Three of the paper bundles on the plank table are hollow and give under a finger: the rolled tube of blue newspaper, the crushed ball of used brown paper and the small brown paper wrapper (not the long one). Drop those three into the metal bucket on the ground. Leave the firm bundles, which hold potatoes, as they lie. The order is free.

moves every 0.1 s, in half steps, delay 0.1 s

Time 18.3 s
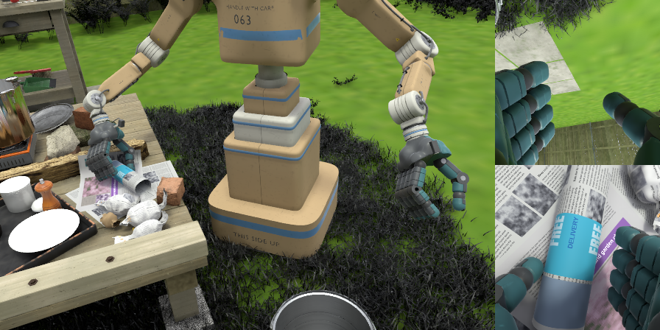C530 R365685573526584451446471421084t500444681i543554684m514554684r486554684l457554684e398603666 L610658455518573434598491517063t500546681i543457683m514457683r486457683l457457683e630595573

hold
R501498503t500502500i500498500m500498500r500498500l500498500
R503498504t500507500i500492500m500492500r500492500l500492500
R503498506t500511500i500488500m500488500r500488500l500488500
R505500507t500512500i500488500m500488500r500488500l500488500
R505500507t500512500i500488500m500488500r500488500l500488500
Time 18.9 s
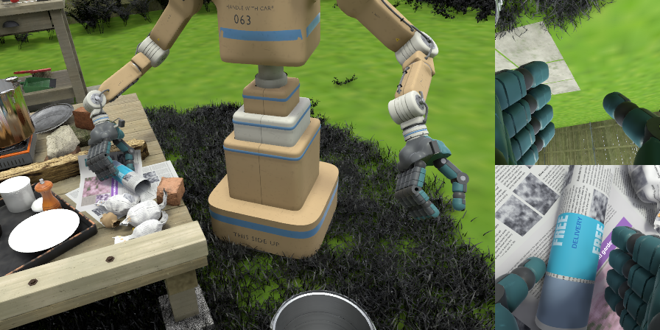C530 R365686574526584451446471421073t500448681i543547684m514547684r486547684l457547684e398603666 L609658455518573434598491517063t500546681i543457683m514457683r486457683l457457683e629595573

R504498505t500512500i500487500m500487500r500487500l500487500
R504498505t500512500i500487500m500487500r500487500l500487500
R504500505t500513500i500487500m500487500r500487500l500487500
R503498504t500513500i500487500m500487500r500487500l500487500
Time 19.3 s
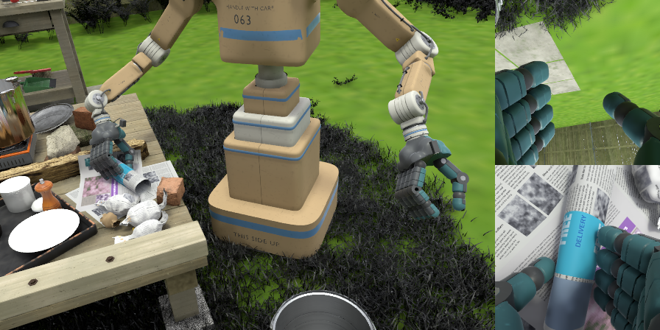C530 R366686575526584452446471421045t500461681i543532684m514532684r486532684l457532684e399603667 L609658455518573434598491517063t500546681i543457683m514457683r486457683l457457683e629595573

Rt500513500i500489500m500489500r500489500l500489500
Rt500513499i500494499m500494499r500494499l500494499
Rt500503499
Rt500506498i500496499m500496499r500496499l500496499
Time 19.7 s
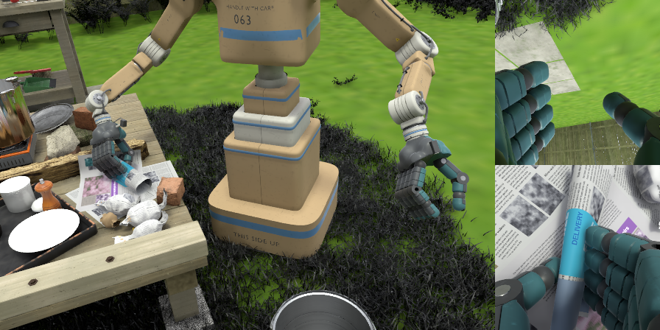C530 R366686575526584451446471421019t500474681i543519684m514519684r486519684l457519684e399603668 L609658455518573434598491517063t500546681i543457683m514457683r486457683l457457683e629595573

Rt500507497i500495499m500495499r500495499l500495499
Rt500508497
Ri500497499m500497499r500497499l500497499
hold
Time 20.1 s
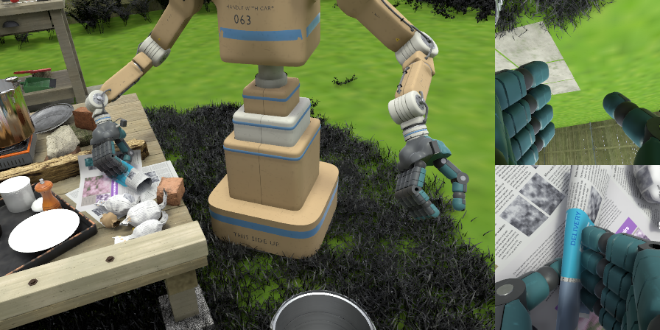C530 R366686575526584451446471421008t500480679i543515683m514515683r486515683l457515683e399603668 L609658455518573434598491517063t500546681i543457683m514457683r486457683l457457683e629595573

R498490503i500498500m500498500r500498500l500498500
R496474507499500502500t500502500
R496456511
R494438515
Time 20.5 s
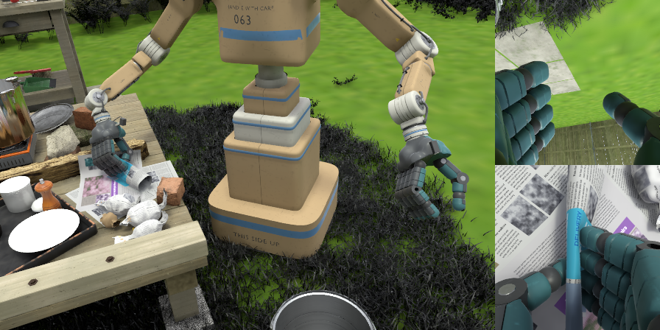C530 R366684576525584451446470421003t500483678i543513682m514513682r486513682l457513682e398602669 L609658455518573434598491517063t500546681i543457683m514457683r486457683l457457683e629595573

R498424508499498502500t500500501
R507414495494494506500t500498501
R522420473490486510500
R539438451485478515500t500497502i500501501m500501501r500501501l500501501
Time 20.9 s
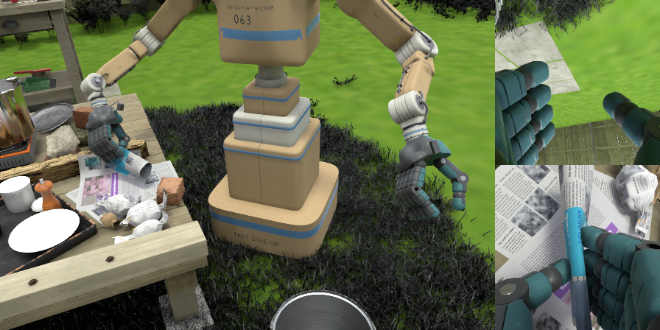C530 R366668577524584450448468421003t500483678i543512682m514512682r486512682l457512682e393593678 L609658455518573434598491517063t500546681i543457683m514457683r486457683l457457683e629595573

R553456434483474518500t500497501
R560464430483474518500
R561464431483474518500t500498501
R561466431482472520500
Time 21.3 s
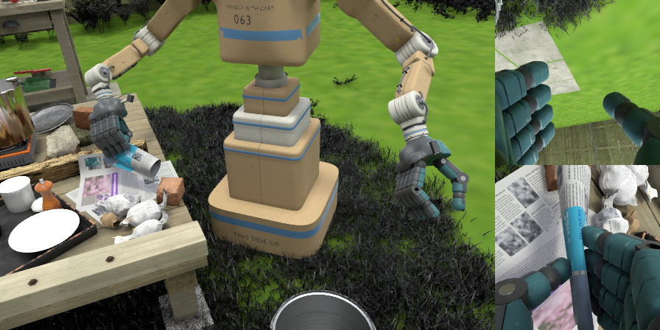C530 R377658564522581445468453418007t500481679i543513683m514513683r486513683l457513683e394595676 L609658455518573434598491517063t500546681i543457683m514457683r486457683l457457683e629595573

R559468432484472521500
R559468432487474520500
R559466432487474520500
R560466433486474522500
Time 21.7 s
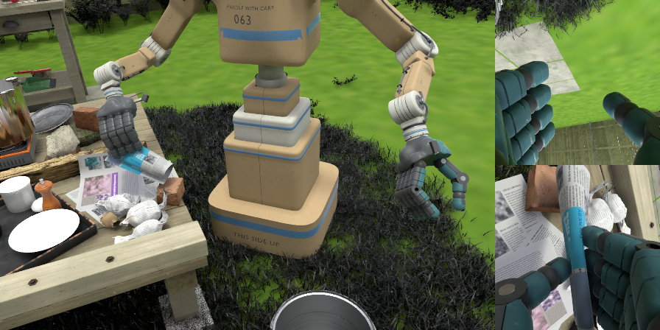C530 R390651548521578441493441420008t500479680i543513683m514513683r486513683l457513683e401605667 L609658455518573434598491517063t500546681i543457683m514457683r486457683l457457683e629595573

R560466433485474523500
R561466431486472522500
R560464433486472522500
R559462435486474522500
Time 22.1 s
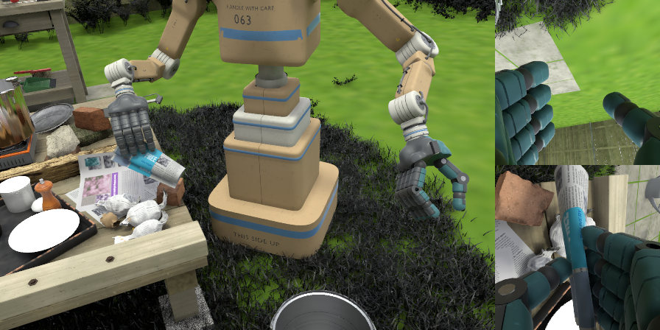C530 R403644533520575437520434428008t500479680i543513683m514513683r486513683l457513683e411614653 L610658455518573434598491517063t500546681i543457683m514457683r486457683l457457683e630595573

R560462437487474520500
R564462439488472518500
R565460442488470518500
R564462444486470517500
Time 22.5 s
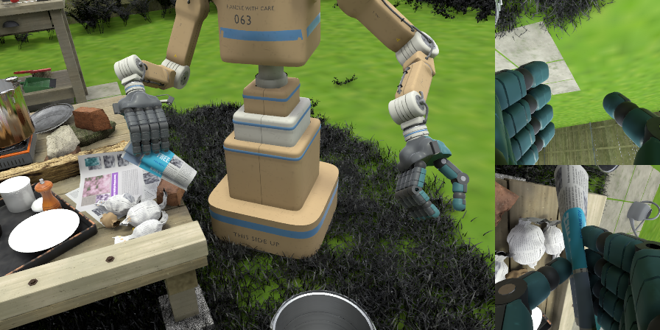C530 R417636518522572434545433441008t500479680i543513683m514513683r486513683l457513683e422620637 L610659455518573434598491517063t500546681i543457683m514457683r486457683l457457683e630595573

R564462447486470517500
R566462448485470515500
R565462449485470515500
R564464451485470515500
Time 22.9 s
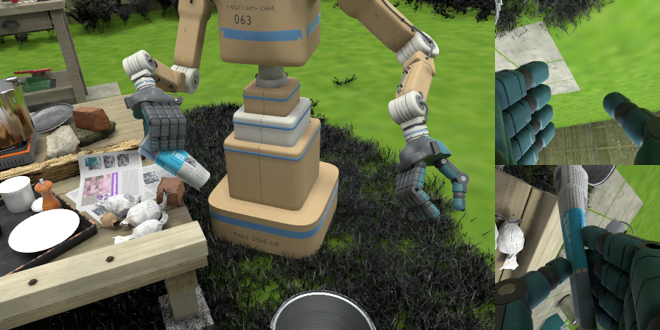C530 R432628506527569433565435461008t500479680i543513683m514513683r486513683l457513683e433620622 L610659455518573434598491517063t500546681i543457683m514457683r486457683l457457683e630595573

R565464454484468512500
R562464455482468511500
R562464455481470510500
R564462456482470508500
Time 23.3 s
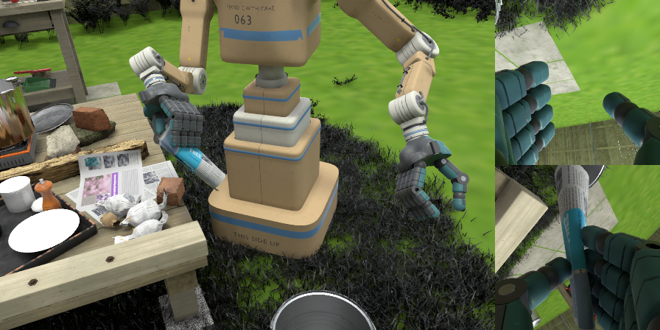C530 R446621495536564433579440485008t500479680i543513683m514513683r486513683l457513683e441618610 L610659455518573434598491517063t500546681i543457683m514457683r486457683l457457683e630595573

R563462457482470508500
R561462456480470507500
R559464455479470504500
R558464457477470503500
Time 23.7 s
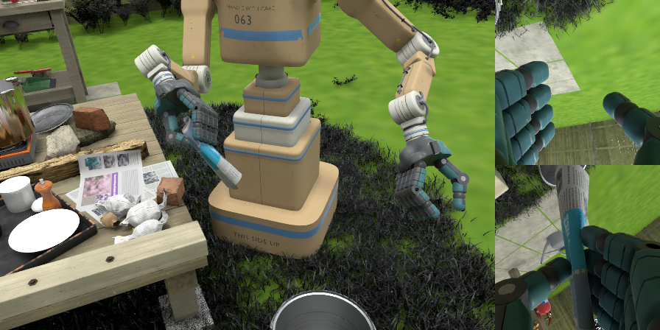C530 R460614484547558434583446512008t500479680i543513683m514513683r486513683l457513683e446613600 L610659455518573434598491517063t500546681i543457683m514457683r486457683l457457683e630595573

R557462459476470502500
R557462459476472502500
R559462460477472501500
R558460462475472500500
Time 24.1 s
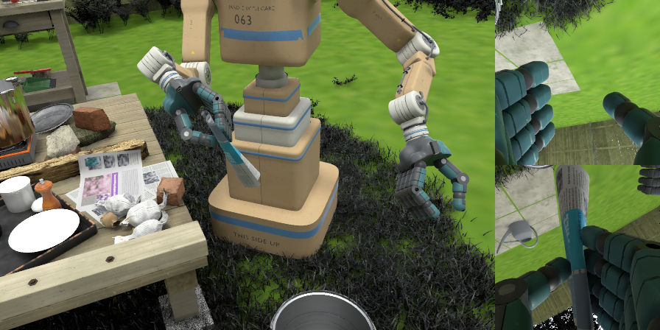C530 R474606474561549437579453539008t500479680i543513683m514513683r486513683l457513683e448607591 L610658455518573434598491517063t500546681i543457683m514457683r486457683l457457683e630595573

R557460463473474499500
R555462462474474497500
R554464466474476497500
R549464470477480496500
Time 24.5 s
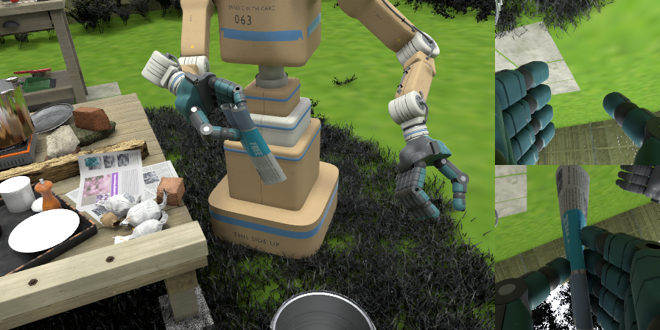C530 R488599465574538444568463563008t500479680i543513683m514513683r486513683l457513683e448599581 L610658455518573434598491517063t500546681i543457683m514457683r486457683l457457683e630595573

R543468476479482497500
R537472479480486495500
R532476484482488495500
R526478487486492497500
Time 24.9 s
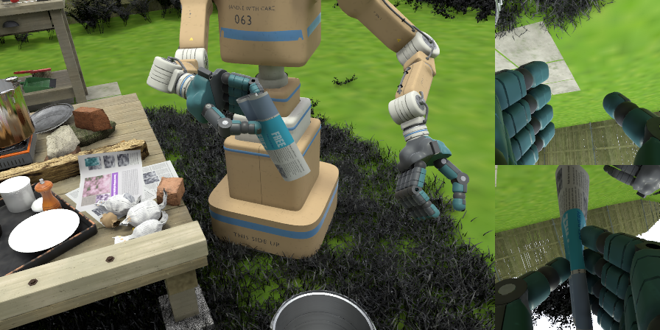C530 R498592459582527450557473578008t500479680i543513683m514513683r486513683l457513683e449591574 L610659455518573434598491517063t500546681i543457683m514457683r486457683l457457683e630594574

R517482494491494500500
R507490499496498500500
hold
hold
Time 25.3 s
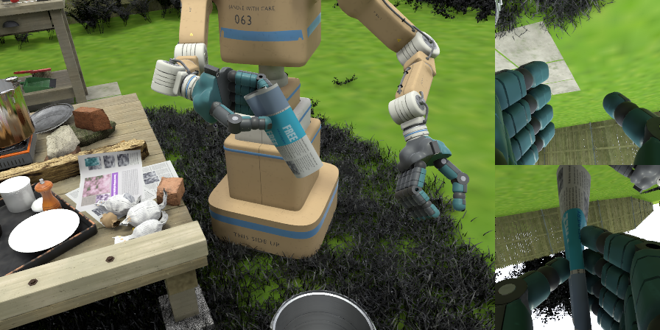C530 R502589456585523452552479582008t500479680i543513683m514513683r486513683l457513683e450587571 L610659455518573434598491517063t500546681i543457683m514457683r486457683l457457683e630594574

hold
hold
hold
R501496507
hold
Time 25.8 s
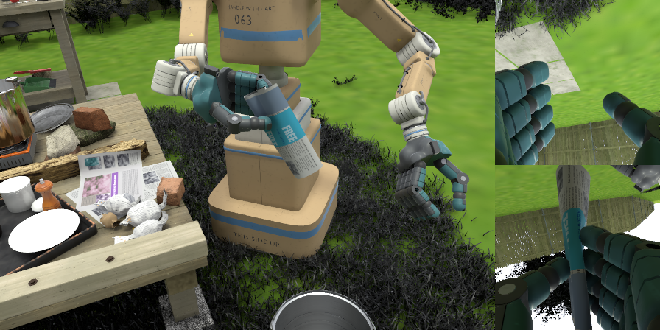C530 R502589456585523452553478582008t500479680i543513683m514513683r486513683l457513683e450587571 L610659455518573434598491517063t500546681i543457683m514457683r486457683l457457683e630594574

hold
hold
hold
R498496503 L499498502
R498504503e498496492 L499504502e491514492
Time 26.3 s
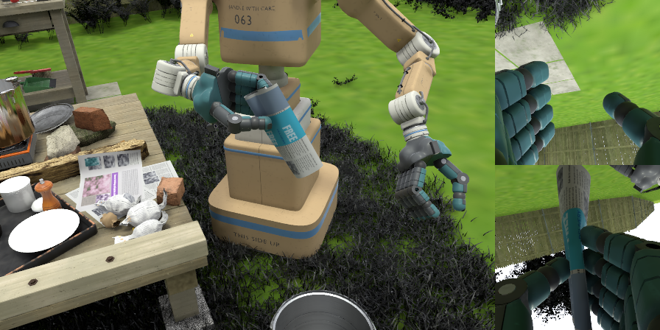C530 R502590457585523452553478582008t500479680i543513683m514513683r486513683l457513683e450588571 L610658455518573434598491517063t500546681i543457683m514457683r486457683l457457683e630594574

R500512504e498508492 L501510503e493520492
R500522504e498520492 L501520503e495526493
R501528503e499528490 L501526503e496532491
R501534503e499536490 L501534503501498498500e496538491
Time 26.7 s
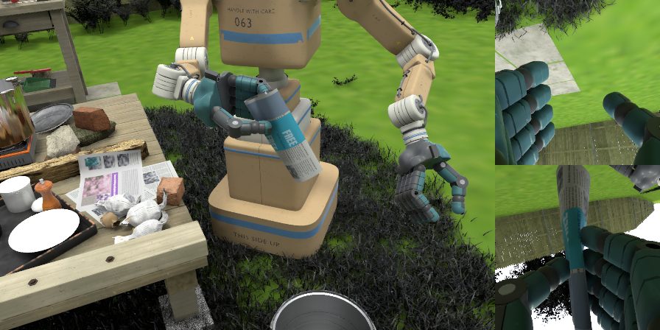C530 R502593457585523452553478582008t500479680i543513683m514513683r486513683l457513683e450591571 L610662455518573434598491517063t500546681i543457683m514457683r486457683l457457683e630597573

R500540504e498542492 L501540503e494544490
R498546503e498544492 L499546502500500500500e492546493
R498544503e498542492 L499542502e495544493
R500538504e498540492 L499536502e498540492
